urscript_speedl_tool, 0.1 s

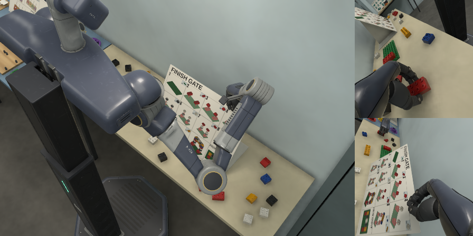R 194 1014 810, 0 100 0, -30 0 95, 0, tips 15 42 123, 24 50 125, 7 51 124, -10 42 61, -22 40 55. L -424 1310 1270, 0 100 1, -69 0 72, 29, tips 15 -24 125, 24 -67 126, 6 -68 126, -10 -40 67, -21 -39 60. Base. Camera 1328, 0 80 60, 100 1 0

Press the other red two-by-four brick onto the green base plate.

speedl(in_tool([0.000, 0.000, 0.000, 0.00, 0.00, 0.00]), a=5) # right
rq_move(255) # right
set_thumb([0.000, 0.000, 0.000]) # right
set_index([0.000, 0.000, 0.000]) # right
set_middle([0.000, 0.000, 0.000]) # right
set_ring([0.000, 0.000, 0.000]) # right
set_little([0.000, 0.000, 0.000]) # right
speedl(in_tool([0.001, 0.001, -0.015, 0.00, 0.00, 0.00]), a=5) # left
rq_move(220) # left
set_thumb([0.004, -0.096, -0.028]) # left
set_index([-0.008, 0.054, -0.017]) # left
set_middle([0.000, 0.029, -0.016]) # left
set_ring([0.000, 0.000, -0.020]) # left
set_little([0.000, 0.000, 0.000]) # left
set_base([0.000, 0.000, 0.00])
